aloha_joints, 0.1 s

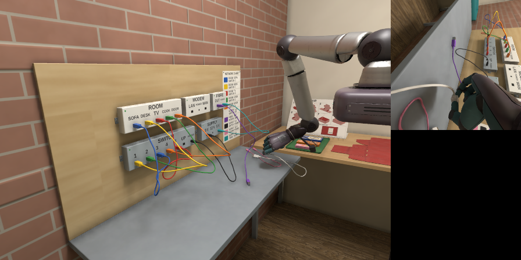R joints 27 82 -17 106 -60 -76 -59, 453 -160 890, 71 -22 -67, 29 96 0, 2, tips 18 35 106, 19 58 109, 6 45 62, -10 42 56, -22 42 51. Torso joints 909. Base. Camera 56 868 1278, 61 -75 -24, -78 -62 -4
[0.472, 1.430, -0.300, 1.842, -1.045, -1.323, -1.027, 0.02, 0.018, 0.035, 0.106, 0.019, 0.058, 0.109, 0.006, 0.045, 0.062, -0.010, 0.042, 0.056, -0.022, 0.042, 0.051, 0.909, 0.000, 0.000, 0.000]

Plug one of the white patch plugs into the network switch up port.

[0.416, 1.386, -0.332, 1.987, -1.154, -1.392, -1.151, 0.00, 0.022, 0.060, 0.088, 0.024, 0.032, 0.087, 0.007, 0.045, 0.062, -0.010, 0.042, 0.057, -0.021, 0.042, 0.051, 0.909, 0.000, 0.000, 0.000]
